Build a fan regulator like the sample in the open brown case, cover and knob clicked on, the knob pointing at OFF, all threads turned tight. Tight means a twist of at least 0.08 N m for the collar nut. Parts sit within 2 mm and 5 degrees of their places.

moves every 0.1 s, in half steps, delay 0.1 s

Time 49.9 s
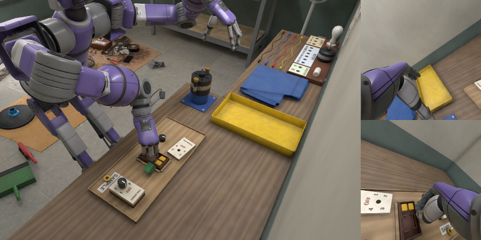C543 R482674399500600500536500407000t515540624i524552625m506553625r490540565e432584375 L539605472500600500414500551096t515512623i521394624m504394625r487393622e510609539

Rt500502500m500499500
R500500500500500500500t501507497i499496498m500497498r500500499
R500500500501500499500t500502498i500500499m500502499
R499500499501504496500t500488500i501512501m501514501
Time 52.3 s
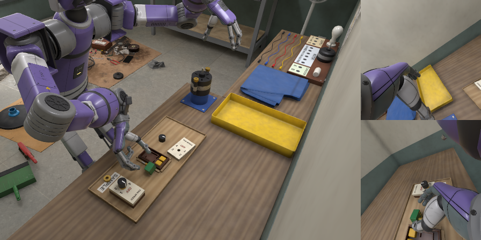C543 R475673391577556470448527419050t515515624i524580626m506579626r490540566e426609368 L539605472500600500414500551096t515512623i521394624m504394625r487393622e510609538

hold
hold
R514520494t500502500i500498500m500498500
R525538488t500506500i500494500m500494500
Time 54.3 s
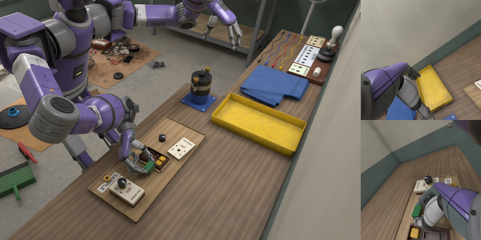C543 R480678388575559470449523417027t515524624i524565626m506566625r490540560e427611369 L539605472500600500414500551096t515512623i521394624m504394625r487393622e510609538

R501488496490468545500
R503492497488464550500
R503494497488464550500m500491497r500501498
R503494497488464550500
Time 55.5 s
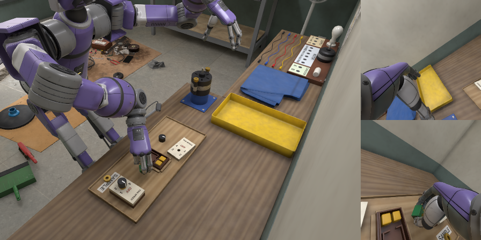C543 R479677387502598482524482405027t515524624i524565626m507566625r490542556e432591374 L539605472500600500414500551096t515512623i521394624m504394625r487393622e510609538

R503508500487462551500t504521494i498488496r500501500
R504508501488462550500
R503510503488462550500e524506521 Le499500501
R501516501490466545500e519526512
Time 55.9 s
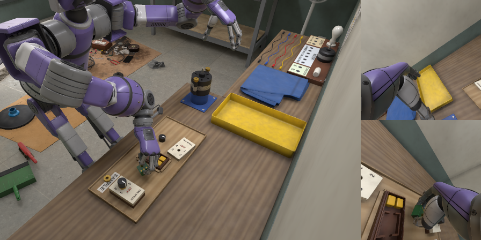C543 R478679386473592470554489417027t516524624i524565626m507566625r490543556e437590378 L539605472500600500414500551096t515512623i521394624m504394625r487393622e510609538

R500520500491472536500e520522517
R500518500495482526500e516516512
R503506500496490513500e512502511 Le499496504
R499506501499496507500
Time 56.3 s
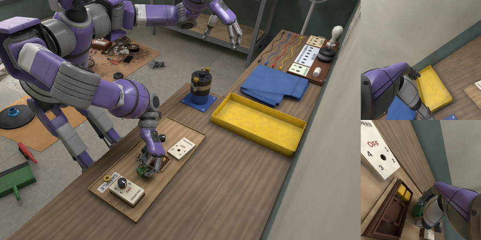C543 R478682386459582460569499427027t516524624i524565626m507566625r490543556e441593381 L539605472500600500414500551096t515512623i521394624m504394625r487393622e510609538

hold
hold
Rt501521495
R500500500
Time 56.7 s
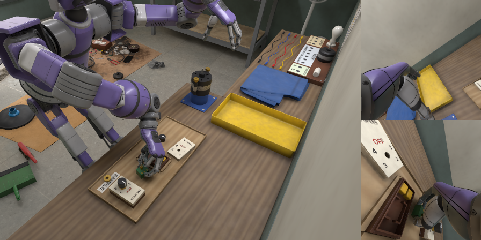C543 R478682386458581458570500428027t516524624i524565626m507566625r490543556e441594381 L539605472500600500414500551096t515512623i521394624m504394625r487393622e510609539

R500504500
R500508500
R500510500
R500510500
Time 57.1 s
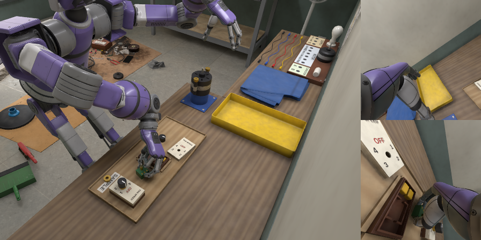C543 R478683386458581459570499428027t515524625i524565626m507566625r490543556e442595381 L539605472500600500414500551096t515512623i521394624m504394625r487393622e510609539

R500508500
R499498501
hold
hold
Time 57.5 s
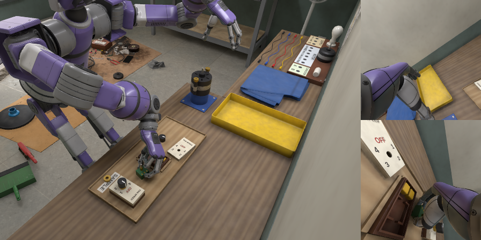C543 R478683386458581458570499428027t515523625i524565625m507565625r490543556e442595381 L539605472500600500414500551096t515512623i521394624m504394625r487393622e510609539

hold
R500500500
Rt503522494
Rt502512497i499494498m500495498
Rt500501500i500499500m500499500
Rt500499500i500501500m500501500
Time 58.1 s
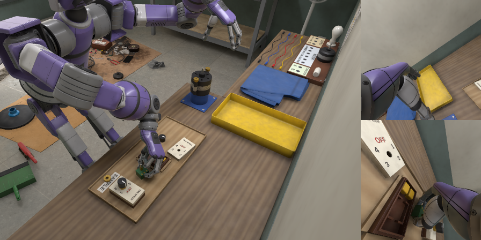C543 R478683386458581459570499428028t515523625i524565625m507565625r490543556e442595381 L539605472500600500414500551096t515512623i521394624m504394625r487393622e510609539

Rt500499500i500502500m500502500
Rt500499500i500503500m500503500
Rt500498500i500503500m500503500
R500500500501500499500t500494500i500509500m500508500r500499503
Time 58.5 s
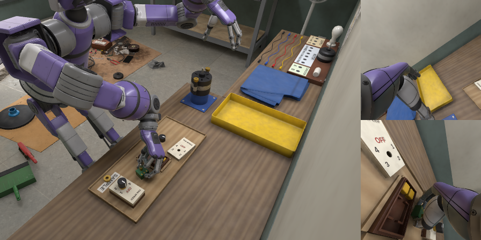C543 R478683386458581459570499428032t515521625i524567626m507567625r490543556e442595381 L539605472500600500414500551096t515512623i521394624m504394625r487393622e510609539

R499498499504500496500t500495500m500508500r500498506e490504490
R497496497510500490500t500498500r500497507e470512468
R494494494521500478500r500499506
R490496493532502467500r500499504
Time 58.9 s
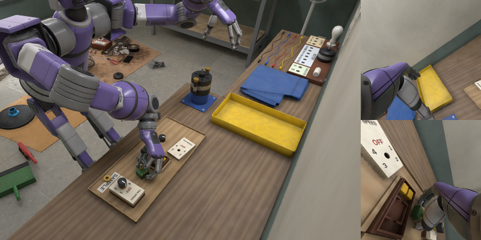C543 R478683386461583461570499428045t515516625i524576626m507576625r490541561e439596379 L539605472500600499414501551096t515512623i521394624m504394625r487393622e510608539

R491488489540502458500
R486494489542502460500
R487496490539502460500r500500501
R490498493530502468500
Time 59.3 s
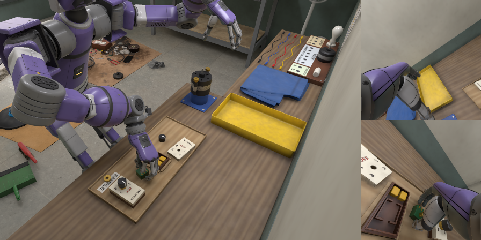C543 R477682385484597484569500427045t515517625i524576626m507576625r490540565e421596366 L539605472500600500414500551096t515512623i521394624m504394625r487393622e510609538

R496500496519502480500
R497500497510500490500
hold
hold
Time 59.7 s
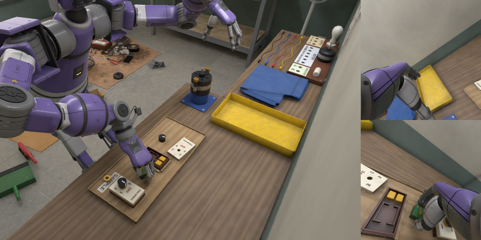C543 R476682385500600500568500427045t515517625i524576626m507577625r490540566e407598360 L539605472500600500414500551096t515512623i521394624m504394625r487393622e510609538

hold
R500502500t500506500i500494500m500495500
R501502499500498500500
Rt500506500i500494500m500495500
R500502500500498500500t500506500i500494500m500494500
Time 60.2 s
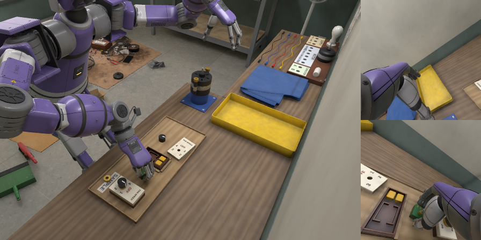C543 R476682385500600500569500427037t515521625i524572626m507573625r490540566e407598360 L539605472500600500414500551096t515512623i521394624m504394625r487393622e510609538

Rt500506500i500494500m500495500
Rt500503500i500497500m500494500
Rt500505499i499497499m500498499
Rt501512497i499494498m499495498r500501498
Rt502519495i499491498m499493497r500500497
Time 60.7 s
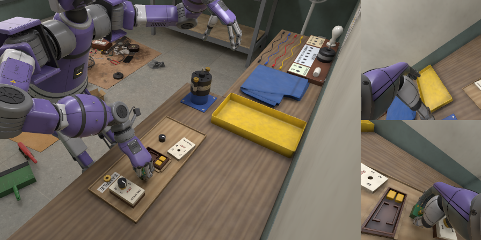C543 R476682385500600500569500428029t515524625i524568626m507568626r490540566e407598360 L539605472500600500414500551096t515512623i521394624m504394625r487393622e510609538

Rt502519495i499490498m499492497r500500497
Rt502519495m500491497r500500497
Ri499489497r500500497
Rr500500497e503492503 Le496494507
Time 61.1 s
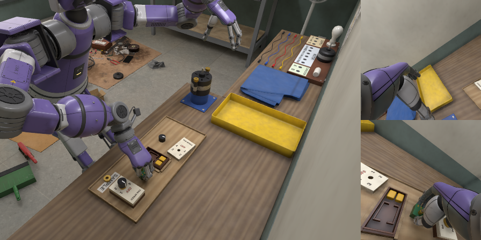C543 R476682385500600500569500428027t515526625i524567626m506568625r490540562e407598360 L539605472500600500414500551096t515512623i521394624m504394625r487393622e510609538

R500494500r500500497
R501486501
R504472513501494501500i498490497r500501497
R509454528500488500500
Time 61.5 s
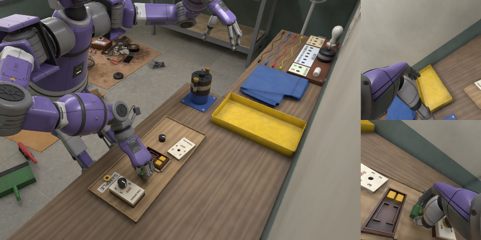C543 R476681385500600500569500428027t515525625i524567626m507568625r490540559e407597360 L539605472500600500414500551096t515512623i521394624m504394625r487393622e510608539

R518458553500478500500
R524476573500470500500r500501499
R524496576500472500500
R518512562500480500500
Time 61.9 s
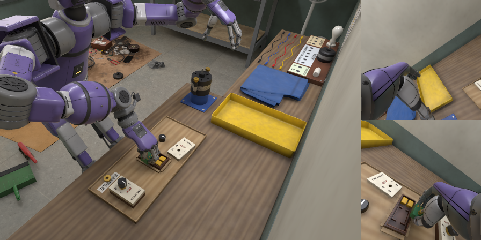C543 R480674397500600500580500440027t515525625i524567626m507567625r490542556e411593362 L539605472500600500414500551096t515512623i521394624m504394625r487393622e510608539

R511516538500488500500e533502512
R506514514e516502507 Le500500500
R500508503
hold
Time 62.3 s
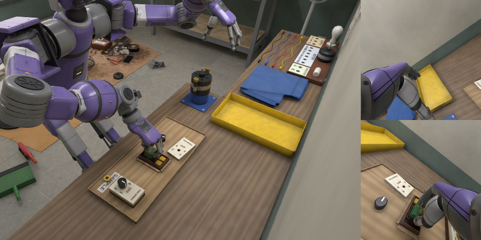C543 R482676403500600500584500447027t515525625i524567626m507567625r490542556e418594364 L539605472500600500414500552096t515512623i521394624m504394625r487393622e510609539

R499506499501500501500
hold
hold
hold
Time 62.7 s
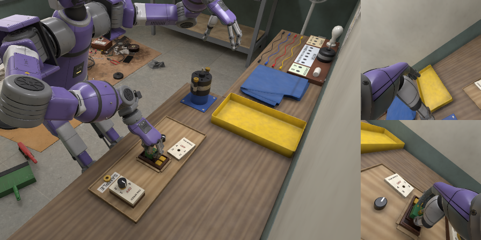C543 R482677403500600500584500446027t515525625i524567626m507567625r490542556e418594364 L539605472500600500414500551096t515512623i521394624m504394625r487393622e510608539

R500502500500502500500
R500506500500504500500
R500508500
R500510500
R500512500
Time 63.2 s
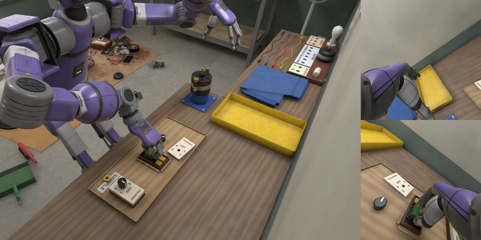C543 R482678403500600500583500445027t515525625i524567626m507567625r490542556e418595364 L539605472500600500414500551096t515512623i521394624m504394625r487393622e510608539

R500512500
R500512500
R500512500
R500512500
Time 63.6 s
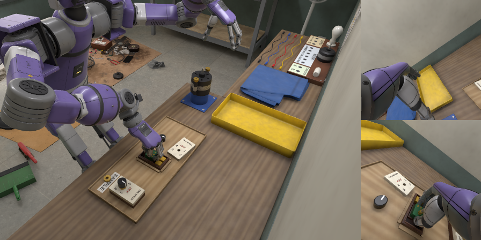C543 R482681403500600500583500445027t515525625i524567626m507567625r490542556e419596365 L539605472500600500414500551096t515512623i521394624m504394625r487393622e510608539

R500510500
R500512500
R500516500
R500500500
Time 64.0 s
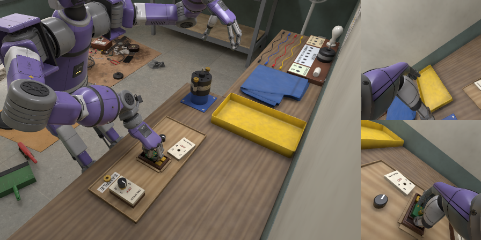C543 R482682403500600500584499445027t515525625i524566625m507566624r490542556e419598365 L539605472500600500414500551096t515512623i521394624m504394625r487393622e510608539

hold
R500500500500500500500
hold
hold
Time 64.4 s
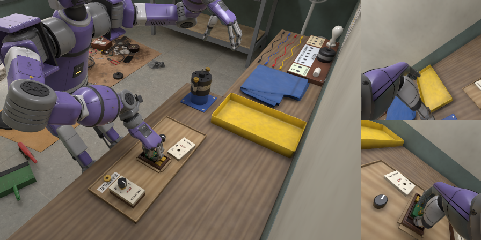C543 R482681403500600500584500445027t515525625i524566625m507567625r490542556e419597365 L539605472500600500414500551096t515512623i521394624m504394625r487393622e510608539

hold
Rt501510498i499495499m500496499
Rt500501500i500499500m500499500
Rt500499500i500501500m500501500
Rt500499500i500502500m500502500
Rt500499500i500502500m500503500
Rt500498500i500503500m500503500
R500494500t500492499i500508500m500510500r500499504
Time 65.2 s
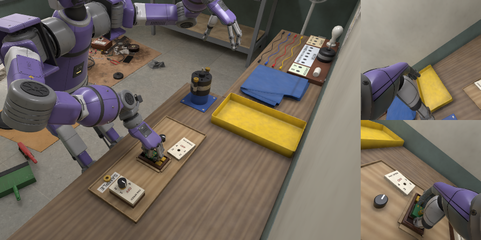C543 R482681403500600500584500445032t515522625i524569626m507569625r490542556e419597365 L539605472500600500414500551096t515512623i521394624m504394625r487393622e510608539

R500486500t500488499i500513500m500517500r500499505
R504466501t500482499i500520499m499524499r500499505
R514454505t501477499i500524499m499519499r500499506
R543466519500506500500t500486500i500512500m500509500
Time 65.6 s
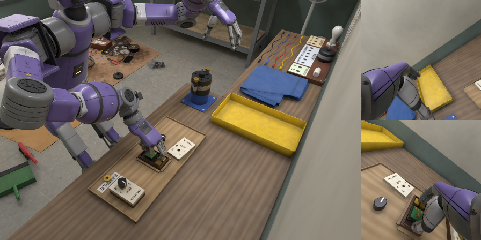C543 R482677403500600500583500445065t515508624i524586625m506589625r490541561e418595364 L539605472500600500414500551096t515512623i521394624m504394625r487393622e510608539

R574490532500510500500t500496500i500503500m500501501
R591506538500512500500
R594510538500514500500t500503500r500500501e583512558
R583512535500512500500m500499500e575510561
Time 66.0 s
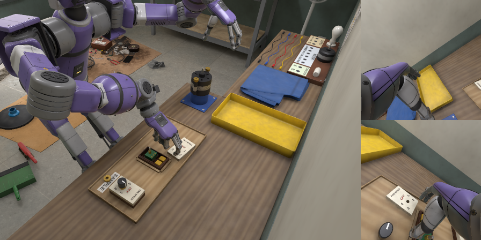C543 R497675409500600500580500439079t515500624i524593625m506594625r490540565e430594371 L539605472500600500414500551096t515512623i521394624m504394625r487393622e510608539

R567514528500510500500e556514551
R541514518e533516532
R516518507
hold
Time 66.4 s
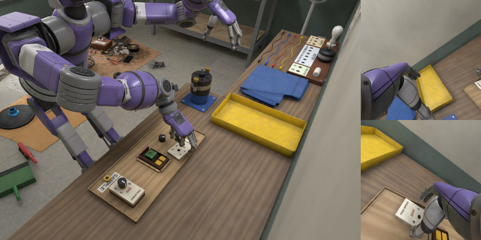C543 R509678414499600500576501435077t515501624i524593625m506593625r490540566e442597381 L539605472500600500414500551096t515512623i521394624m504394625r487393622e509608539

hold
R500500500
hold
R500502500t500504500i500496500m500497500
R499512501t500505500i500497500m500498500
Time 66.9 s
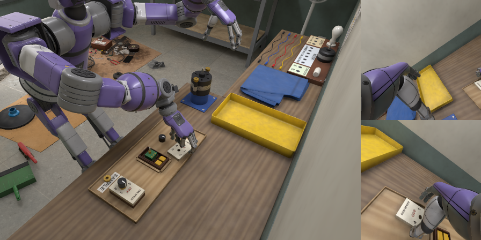C543 R509678414500600500576500435077t515501624i524593625m506593625r490540566e442598382 L539605472500600500414500551096t515512623i521394624m504394625r487393622e510608539

R496522501t501513501i500493501m500494500r500500498
R497522503t500503500i500498500m500499500r499500500
R496516504t500498500m500499500r500500501
R492508509r500500501
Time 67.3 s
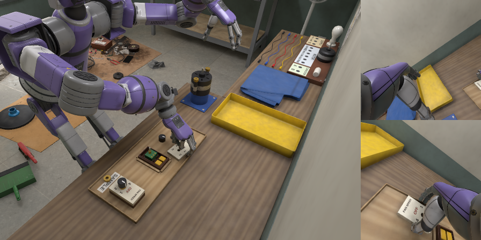C543 R509682415500600500576500435064t515509625i524587625m506589625r490540565e442600382 L539605472500600500414500551096t515512623i521394624m504394625r487393622e510608539

R487504510i500501500
R487500510
R489500509
hold
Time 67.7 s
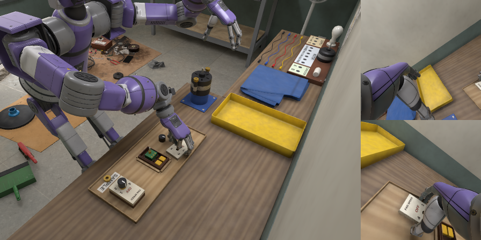C543 R506683417500600500576500435069t515505624i524589625m506589625r490540566e442601382 L539605472500600500414500551096t515512623i521394624m504394625r487393622e510608539

R497500503
hold
hold
R504504496t500503500i500497500m500497500
R508510491t500505500i500494500m500495500
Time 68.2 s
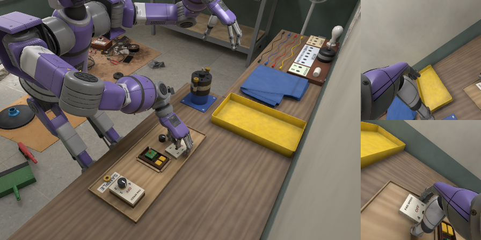C543 R506683417500600500576500435068t515506624i524588625m506589625r490540566e442601382 L539605472500600500414500551096t515512623i521394624m504394625r487393622e510608539

R507510493t500505500m500495500
R506504497t500505500i500495500m500495500
Rt500504500i500495500m500495500
R500500500t500504500i500495500m500495500
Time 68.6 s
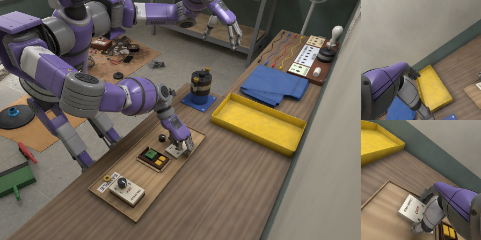C543 R507684416500600500576500435057t515511624i524582625m506583625r490540566e443602382 L539605472500600500414500551096t515512623i521394624m504394625r487393622e510608539

Rt500499500i500500501m500499500
Rt501515499i499494500m500494499r500500499
Rt502530495i499486498m500487497r500500497
Rt503541489i498480496m500481495
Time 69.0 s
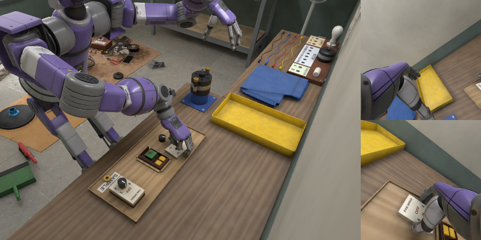C543 R507684416500600500576500435053t515513625i524580626m506581625r490540565e443602382 L539605472500600500414500551096t515512623i521394624m504394625r487393622e510608539

Rr500500497
Rt503541488i498478496m499479494r500500497
hold
R500494500r500500497
R499484499499504499500
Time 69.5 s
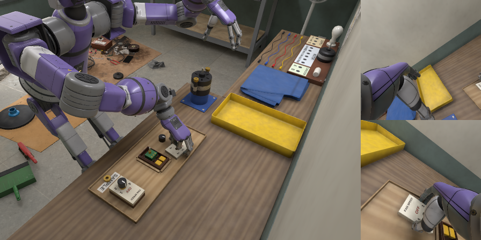C543 R507684416500600500576500435052t515514625i523580626m506580625r490540561e443602382 L539605472500600500414500551096t515512623i521394624m504394625r487393622e510608539

R493462496499522499500r500501497
R486444492500544500500
R476436485501570501500
R464442479500586500500r500501498
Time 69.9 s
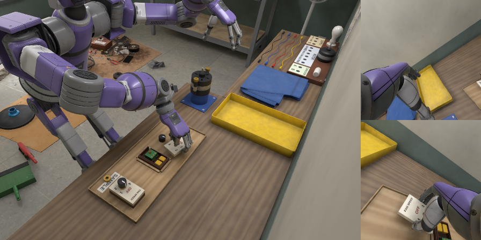C543 R506677415500600500565500424052t515514625i523580626m506580625r490541558e443599382 L539605472500600500414500551096t515512623i521394624m504394625r487393622e510608539

R454456473500598500500
R446472467499600501500e509486511
R440490464500598503500e509468514
R438498463500596503500e503464508
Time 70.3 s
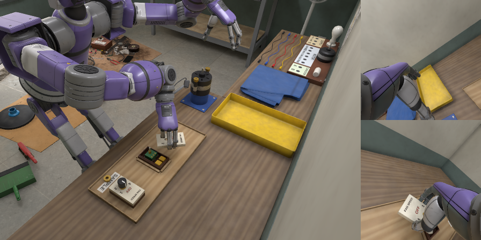C543 R495668409501600500498500400052t515514625i523580626m506580625r490542556e445594385 L539605472500600500414500551096t515512623i521394624m504394625r487393622e510608539

R443508464499582501500e494478497
R448518467499564501500e490494490
R469520481500536503500e493508490
R487518493e497512494
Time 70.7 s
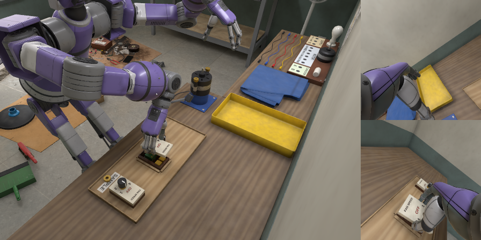C543 R485670403501600500451500413052t515514625i523580626m506580625r490542556e444592385 L539605472500600500414500552096t515512623i521394624m504394625r487393622e510608539

R497514500e503512500
Re501500501
R500500500500500500500
hold
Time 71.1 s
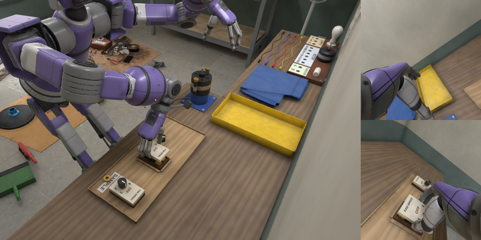C543 R484672402500600500446500416052t515514625i523580626m506580625r490542556e444593384 L539605472500600500414500551096t515512623i521394624m504394625r487393622e510608539

hold
R500504500
R500506500
R500510500
R500510500
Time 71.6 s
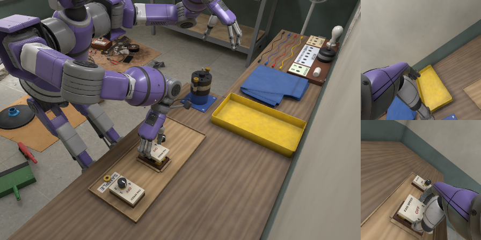C543 R484673402500600500446500416052t515514625i523580626m506580625r490542556e444594384 L539605472500600500414500551096t515512623i521394624m504394625r487393622e510608539

R500512500
R500512500
R500512500
R500510500
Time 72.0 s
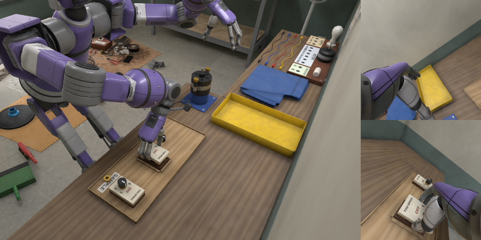C543 R484675402500600500446500416052t515514625i523580626m506580625r490542556e444595384 L539605472500600500414500551096t515512623i521394624m504394625r487393622e510608539

R500510500
R500512500
R501512501
R501512501
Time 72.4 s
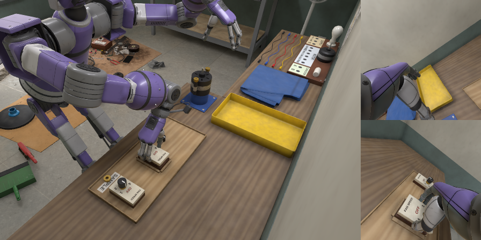C543 R484677402500600500446500416052t515514625i523580626m506580625r490542556e445596384 L539605472500600500414500551096t515512623i521394624m504394625r487393622e510608539

R500512500
R499512499
R499512499
R500514500
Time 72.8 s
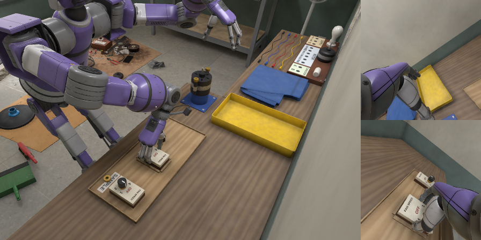C543 R484680402500600500446500416052t515513625i523580626m506580625r490542556e445598385 L539605472500600500414500551096t515512623i521394624m504394625r487393622e510608539

R500514500
R500518500
R500522500
R500526500
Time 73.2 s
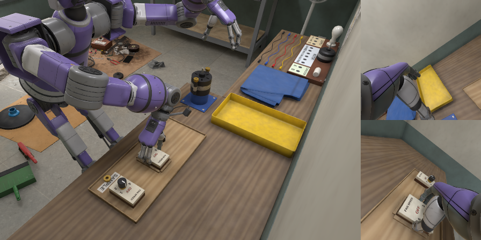C543 R484680402500600500446500416052t515514624i523580626m506580625r490542556e445599385 L539605472500600500414500551096t515512623i521394624m504394625r487393622e510608539

R500530500
R501502499500500500500
R500500500
hold
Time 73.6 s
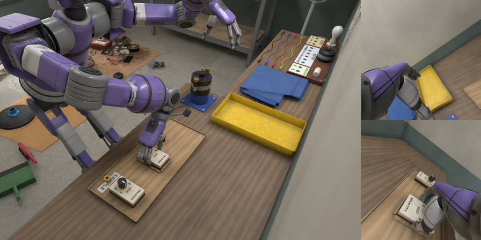C543 R484680402500600500446500416052t514513624i523580626m506580625r490542556e445599385 L539605472500600500414500551096t515512623i521394624m504394625r487393622e510608539

hold
hold
hold
R500500500
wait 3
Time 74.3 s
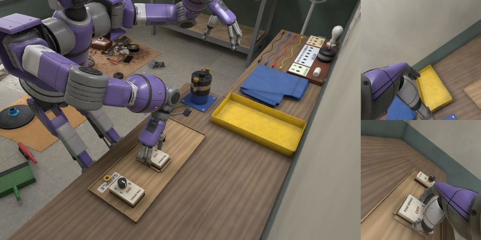C543 R484680402500600500446500416052t515513624i523580625m506580625r490543556e445599385 L539605472500600500414500551096t515512623i521394624m504394625r487393622e510608539

R500502500t503537490i499481496m500482495r500501500
R499504501t501517497i500491499m500491498
Rt500499500i500501500m500500501r500499500
Rm500501500r500499500
Rt500499500i499502500m500502500
R500502500t500499500i500502500m500502500
R500492500t500497500i500504500m500503500
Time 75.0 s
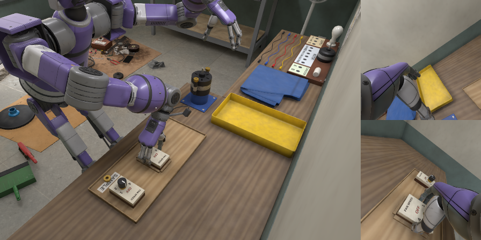C543 R484681402500600500446500416057t515510624i523583625m506583625r490542556e445599385 L539605472500600500414500551096t515512623i521394624m504394625r487393622e510608539

R499478499t500490500i500509500m500509500r500499504
R496452496i500509500m500510500r500499506
R491434495t500495500i500505500m500506500r500500507
R490442496i500501500m500501500r500499506
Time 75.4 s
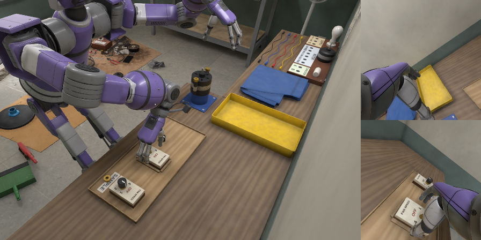C543 R483674401501600500446500416075t515502624i523591626m506592625r490541560e444596384 L539605472500600500414500551096t515512623i521394624m504394625r487393622e510608539

R490468496t500501500i500499500m500499500
R494486497
Rr500500501
hold
